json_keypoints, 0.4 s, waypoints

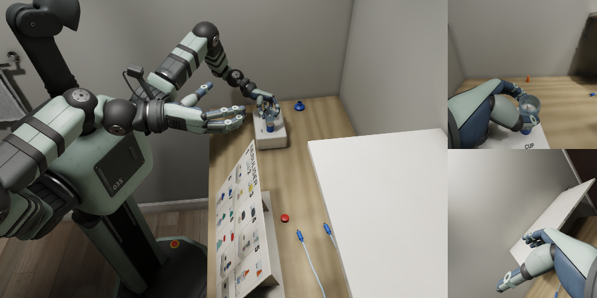R 427 85 1379, 39 92 -2, 91 -39 -11, 81, tips 13 -10 103, 18 89 104, 3 90 105, -11 90 102. L 311 552 942, 51 -62 -59, -77 -64 1, 34, tips 14 -13 105, 20 -60 105, 6 -60 105, -8 -36 46. Base. Camera 717 -341 1755, -42 57 -70, 87 48 -12
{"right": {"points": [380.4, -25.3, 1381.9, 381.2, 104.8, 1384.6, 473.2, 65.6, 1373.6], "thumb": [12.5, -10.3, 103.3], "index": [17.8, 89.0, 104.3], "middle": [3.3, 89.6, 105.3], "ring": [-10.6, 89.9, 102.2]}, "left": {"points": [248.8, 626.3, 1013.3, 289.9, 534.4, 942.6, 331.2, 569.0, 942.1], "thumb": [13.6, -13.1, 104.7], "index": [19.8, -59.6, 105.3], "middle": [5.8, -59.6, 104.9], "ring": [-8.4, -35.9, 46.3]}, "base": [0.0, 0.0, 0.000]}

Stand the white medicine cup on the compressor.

{"right": {"points": [380.5, -24.8, 1381.8, 381.3, 105.3, 1384.6, 473.3, 66.1, 1373.6]}, "left": {"points": [248.5, 626.4, 1012.4, 288.7, 533.9, 941.7, 331.2, 569.6, 941.0], "thumb": [13.6, -12.1, 104.7], "index": [20.0, -61.2, 105.7], "middle": [5.7, -59.8, 104.1], "ring": [-8.4, -36.0, 46.3]}}
